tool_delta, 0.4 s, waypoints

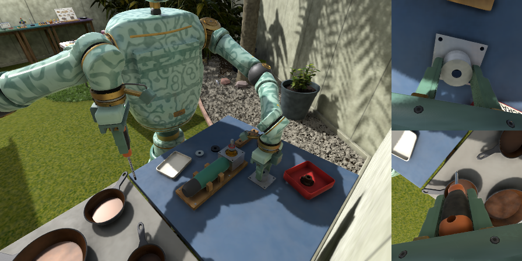R -195 315 392, -2 100 -1, 14 -1 -99, 30. L 211 555 496, 0 100 0, 74 0 67, 39. Base. Camera 585, -3 58 81, 100 5 0

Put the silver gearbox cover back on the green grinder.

R500500500500500500470 L500500490500501499461 B500500500
